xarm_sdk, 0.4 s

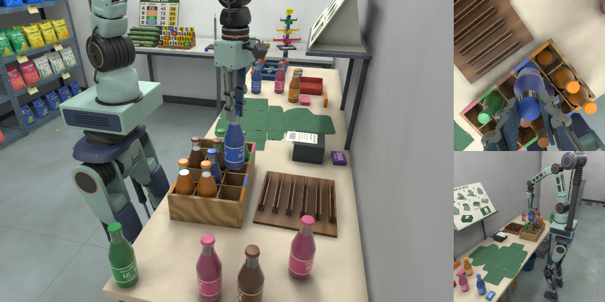R 440 -105 315, 1 -1 -100, -34 -94 0, 26. Base. Camera 617 -853 655, -22 83 -52, 97 26 0
arm.set_servo_cartesian([439.5, -105.3, 315.4, 179.8, -0.5, -19.9])
arm.set_gripper_position(160)
base.move(0.0, 0.0, 0.0)

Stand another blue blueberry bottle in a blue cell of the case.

arm.set_servo_cartesian([439.4, -106.4, 302.6, 180.0, -0.3, -19.9])
arm.set_gripper_position(85)
base.move(0.1, 0.0, 0.0)
